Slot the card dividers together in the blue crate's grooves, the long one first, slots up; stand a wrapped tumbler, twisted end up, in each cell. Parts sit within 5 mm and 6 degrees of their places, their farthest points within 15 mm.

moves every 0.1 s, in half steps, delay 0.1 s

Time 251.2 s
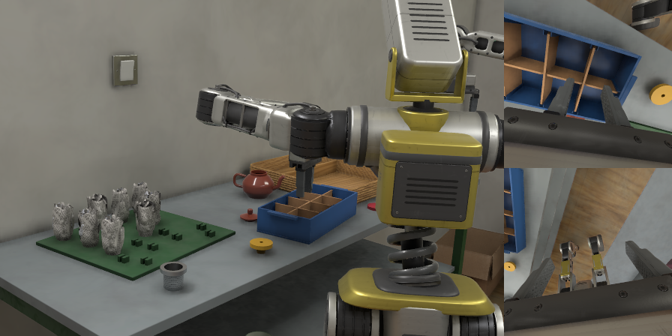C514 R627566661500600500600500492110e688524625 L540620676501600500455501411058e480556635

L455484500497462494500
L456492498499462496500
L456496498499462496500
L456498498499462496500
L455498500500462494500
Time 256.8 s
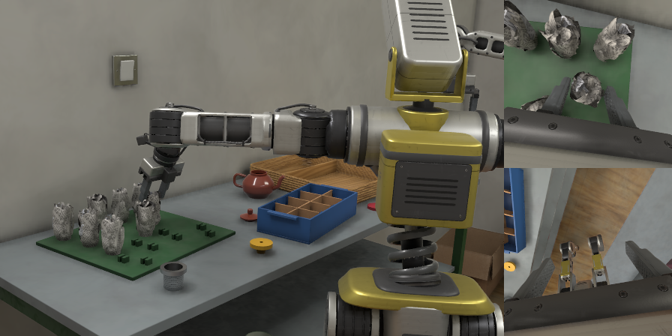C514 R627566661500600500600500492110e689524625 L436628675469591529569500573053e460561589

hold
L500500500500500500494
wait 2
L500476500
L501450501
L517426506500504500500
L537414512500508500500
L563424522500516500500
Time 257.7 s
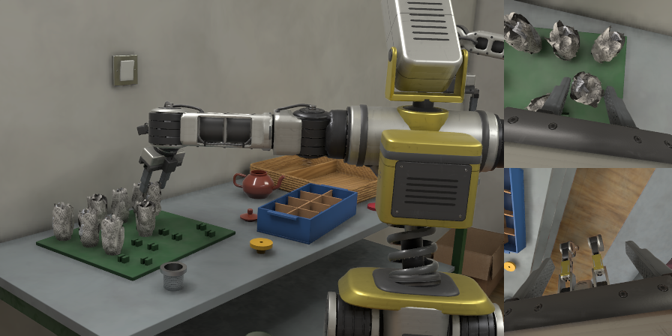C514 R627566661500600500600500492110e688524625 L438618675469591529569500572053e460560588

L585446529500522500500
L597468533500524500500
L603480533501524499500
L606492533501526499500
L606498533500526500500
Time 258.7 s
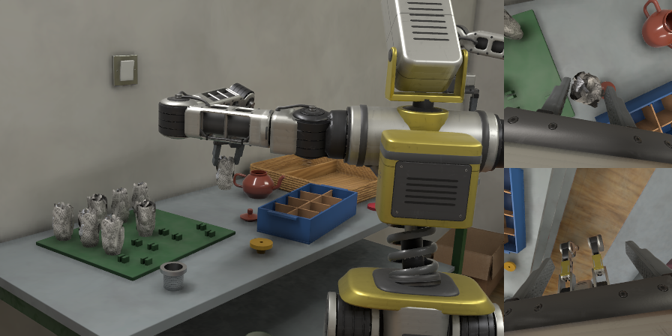C514 R627566661500600500600500492110e688524625 L489605692484590540593500536053e463557606

L606500533501526499500
L606500533501526499500
L606500533500526500500e540490570
L606498533500526500500e546488570
L607498532501526499500e550486565
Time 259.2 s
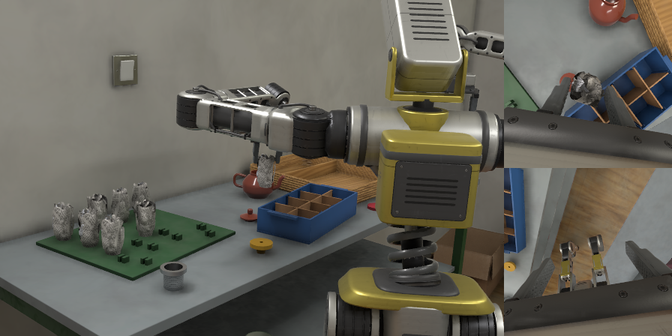C514 R627566661500600500600500492110e688524625 L517605701494591542599500513053e472556625

L606500530501526499500
L604498532500526500500
L604500532500526500500
L607502532500526500500
L606504530501524499500
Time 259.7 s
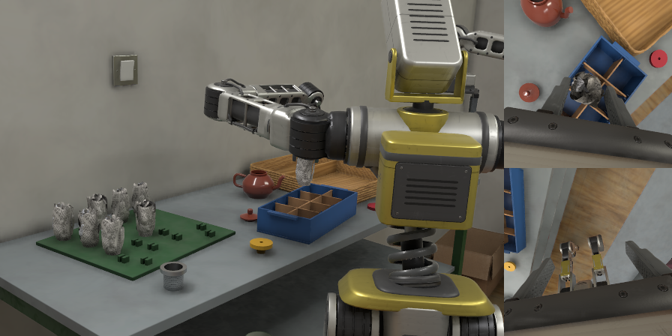C514 R627566661500600500600500492110e688524625 L546605709505591542599500488053e487554642

L600506530501524499500
L579514523500520500500
L555518516500514500500
L527512507
hold
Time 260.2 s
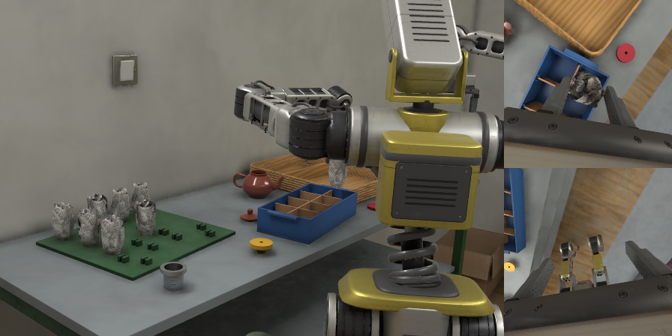C514 R627566661500600500600500492110e688524625 L570608716513591540595500469053e504556652

hold
hold
hold
hold
L499520501
L500542503
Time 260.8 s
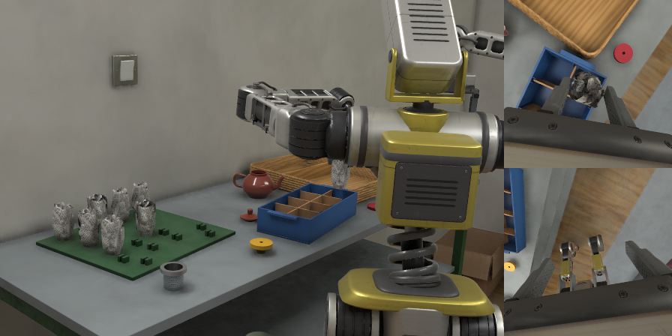C514 R627566661500600500600500492110e688524625 L570609716513591540595500469053e504556652

L501560501
L500566500e504524501
L499562499
L500548500
L500536500
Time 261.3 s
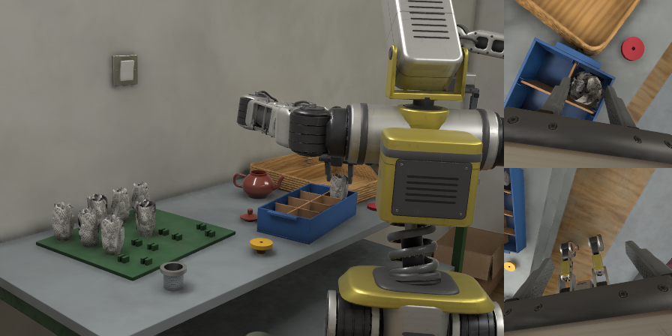C514 R627566661500600500600500492110e689523625 L570623717513591540595500469053e505562653

L500524500
L500512500
hold
hold
L500502500501502499510
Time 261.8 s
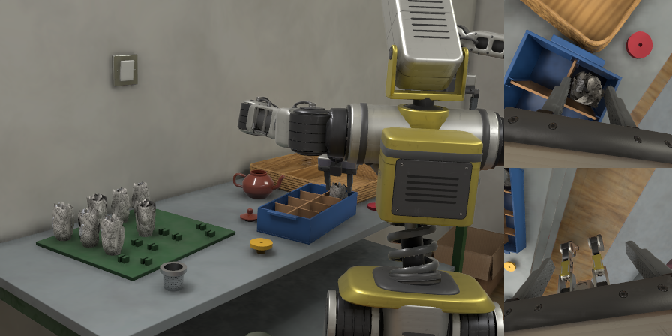C514 R627566661500600500600500492110e689524625 L570629717513591540595500469053e506565653

hold
L500502500500500500500
hold
hold
hold
L500476500
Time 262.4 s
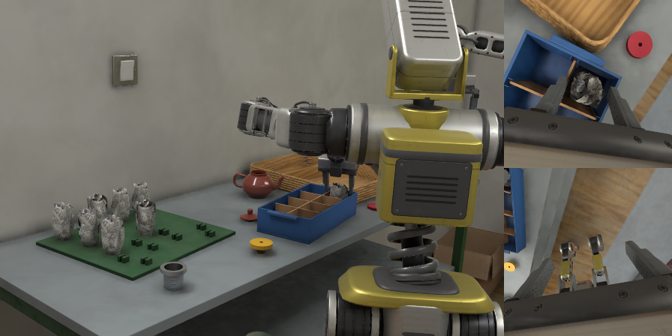C514 R627566661500600500600500492110e689524625 L570629716513590540595500469063e506565653

L494448497500498500500
L473428487500492500500
L448426476500486500511
L422442467500480500500
L406464458500474500500
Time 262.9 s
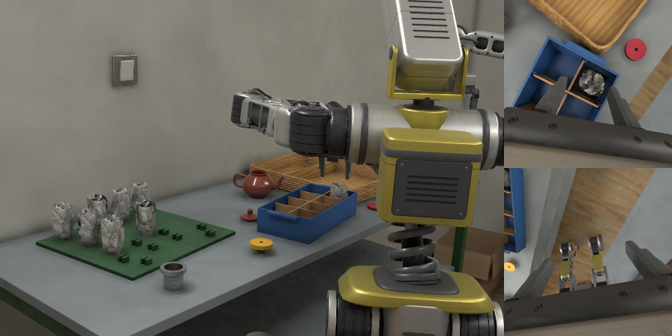C514 R627566661500600500600500492110e689524625 L565616714511590541597500474072e499559650

L399482454500472500500e428484447
L396492454499470499500
L396498454497470500500
L394500453499470501500
L396502451500472500500
